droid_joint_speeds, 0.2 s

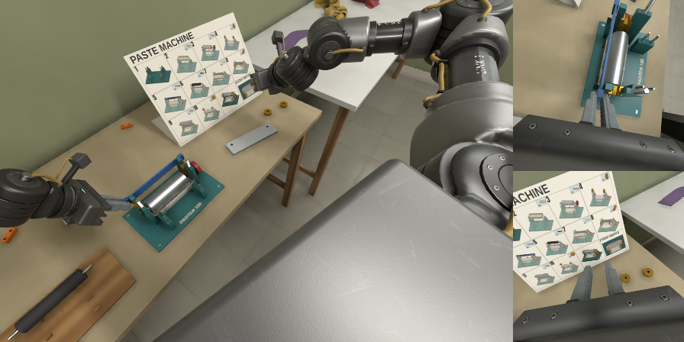R joints 98 68 -108 118 -39 -43 -53, 614 -420 989, 82 -7 -57, -8 -100 0, 24. L joints 102 26 -123 109 -31 -2 -84, 519 72 886, 13 -48 -87, -96 -27 1, 9. Torso joints 708. Base. Camera 109 -43 1394, 47 -34 -81, -59 -80 0

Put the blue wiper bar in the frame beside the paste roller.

[0.01, 0.00, 0.00, 0.00, -0.01, 0.01, 0.01, 0.78, -0.03, 0.00, 0.03, 0.00, -0.03, -0.01, -0.03, 1.00, -0.004, 0.000, 0.000, 0.00]
